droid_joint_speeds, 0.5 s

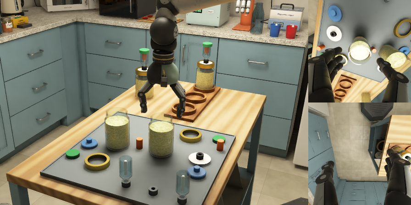R joints -36 135 38 111 -69 29 55, 492 -321 333, 0 0 -100, 0 100 0, 126, tips 0 -75 145, 23 74 147, 0 74 147, -23 74 147. L joints 99 44 -130 46 -68 28 -68, 615 542 159, 0 0 -100, 96 28 0, 86, tips 0 53 145, 23 -51 146, 0 -51 147, -23 -51 147. Torso joints 842. Base. Camera 313 1489 615, 30 -87 -40, -94 -33 1

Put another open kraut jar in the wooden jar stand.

[0.03, 0.01, 0.00, -0.01, -0.02, 0.04, -0.01, 0.00, 0.000, 0.000, 0.000, 0.000, 0.000, 0.000, 0.000, 0.000, 0.000, 0.000, 0.000, 0.000, -0.10, -0.05, 0.01, -0.10, 0.03, 0.04, -0.02, 0.36, 0.000, -0.007, 0.000, 0.000, 0.009, -0.001, 0.000, 0.008, 0.000, 0.000, 0.008, 0.000, -0.017, 0.000, 0.000, 0.000]
